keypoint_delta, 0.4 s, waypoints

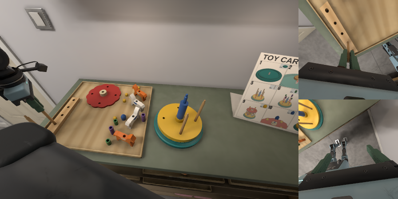R 304 125 6, 0 100 0, 92 0 -39, 110. L -417 349 297, 0 100 0, 61 0 -79, 9. Base. Head 23 46. Camera 489, 0 72 70, 100 0 0

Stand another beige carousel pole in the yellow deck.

R500500500 L571464503494499507505499492 B500500500
